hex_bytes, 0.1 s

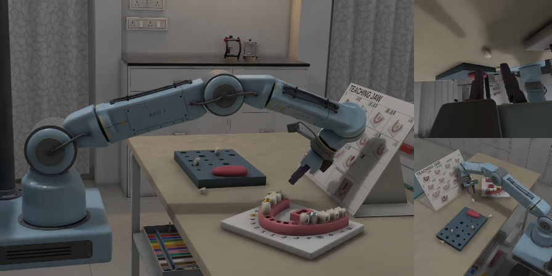R 244 435 1470, -58 79 20, -30 3 -95, 29. Base. Camera 494, 1 23 97, 100 -3 0

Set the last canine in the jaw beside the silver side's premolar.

8127F982580C80681999D800800800
